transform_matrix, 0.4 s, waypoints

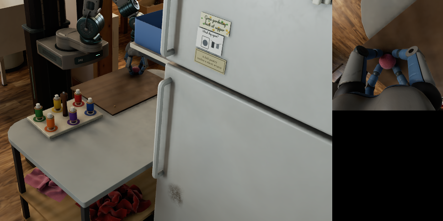R 418 154 31, 0 0 -100, 18 -98 0, 43, tips 0 -31 157, 30 0 158, 0 31 158, -32 0 158. Camera 1808 -1103 988, -57 62 -54, 70 71 7
matrix: 0.983 0.185 -0.002 0.418 0.185 -0.983 0.003 0.154 -0.002 -0.004 -1.000 0.031; gripper: 0.043; thumb: 0.000 -0.031 0.157; index: 0.030 0.000 0.158; middle: 0.000 0.031 0.158; ring: -0.032 0.000 0.158

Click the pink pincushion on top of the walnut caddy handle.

matrix: 0.983 0.185 -0.002 0.426 0.185 -0.983 0.003 0.122 -0.002 -0.003 -1.000 0.066; gripper: 0.024; thumb: 0.000 -0.021 0.154; index: 0.018 0.000 0.152; middle: 0.000 0.017 0.153; ring: -0.017 0.000 0.153
